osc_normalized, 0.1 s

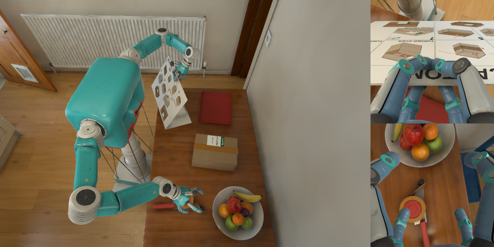R 524 -402 1100, 65 2 -76, -51 -73 -46, 100, tips 0 -57 123, 57 0 124, 0 57 123, -57 0 123. L 284 342 1116, -45 -25 -86, -87 33 36, 0, tips 0 7 122, 8 0 123, 0 -7 123, -7 0 123. Base. Camera 518 -660 2129, -9 55 -83, 98 18 1

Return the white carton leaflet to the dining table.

[0.000, 0.000, 0.000, 0.000, 0.000, 0.000, -0.59, 0.000, 0.000, 0.000, 0.000, 0.000, 0.000, 0.000, 0.000, 0.000, 0.000, 0.000, 0.000, 0.028, -0.121, 0.002, -0.004, -0.002, -0.123, 1.00, 0.000, 0.000, 0.000, 0.000, 0.000, 0.000, 0.000, 0.000, 0.000, 0.000, 0.000, 0.000, 0.000, 0.000, 0.000]
